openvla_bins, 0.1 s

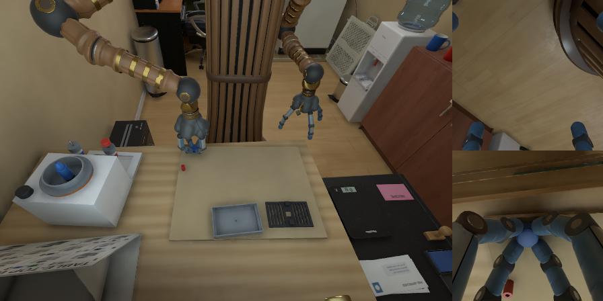R -135 -13 902, -4 65 76, 68 57 -45, 22, tips 0 -21 178, 21 -1 179, 1 21 179, -21 0 178. L 395 -150 1121, 7 64 76, -97 21 -9, 195, tips 0 110 179, 110 0 179, 0 -110 179, -110 0 179. Base. Camera 1492, 4 -65 -76

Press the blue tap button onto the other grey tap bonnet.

128 128 128 128 128 128 10 128 128 128 128 128 128 128 128 128 128 128 128 128 128 128 128 128 128 255 128 128 128 128 128 128 128 128 128 128 128 128 128 128 128
